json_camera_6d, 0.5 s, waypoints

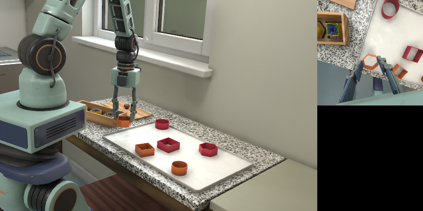R -132 38 1357, -6 95 31, 97 13 -20, 51. Base. Camera 557, 6 -95 -31
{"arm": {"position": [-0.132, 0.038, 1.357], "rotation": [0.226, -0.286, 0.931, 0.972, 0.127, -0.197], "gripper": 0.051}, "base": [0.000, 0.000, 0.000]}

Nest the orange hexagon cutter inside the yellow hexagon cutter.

{"arm": {"position": [-0.249, -0.033, 1.509], "rotation": [0.038, -0.304, 0.952, 0.997, 0.078, -0.015], "gripper": 0.046}, "base": [0.000, 0.000, 0.000]}
